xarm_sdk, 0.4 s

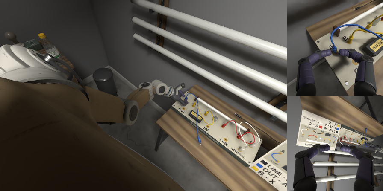R 343 -350 1011, 58 27 -77, -42 91 0, 25, tips 0 -21 130, 0 21 131. L 568 198 817, 65 -45 -61, -56 -83 1, 17, tips 0 17 129, 0 -17 129. Base. Head 46 53. Camera 67 52 1448, 42 44 -80, 72 -69 0
right.set_servo_cartesian([343.3, -350.1, 1010.6, 179.8, 40.1, -155.3])
right.set_gripper_position(168)
right.move_thumb(0.0, -21.0, 129.8)
right.move_index(0.0, 20.5, 130.8)
left.set_servo_cartesian([567.5, 197.7, 817.4, 179.5, -52.4, -33.8])
left.set_gripper_position(117)
left.move_thumb(0.0, 17.2, 129.2)
left.move_index(0.0, -16.8, 129.4)
base.move(0.0, 0.0, 0.0)
head.move(46.2, 52.9)

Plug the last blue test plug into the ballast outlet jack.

right.set_servo_cartesian([343.1, -349.9, 1010.7, 179.8, 40.0, -155.3])
right.set_gripper_position(169)
right.move_index(0.0, 20.8, 130.7)
left.set_servo_cartesian([541.0, 212.3, 842.7, 182.2, -52.0, -37.9])
left.set_gripper_position(88)
left.move_thumb(0.0, 12.6, 130.0)
left.move_index(0.0, -12.7, 130.7)
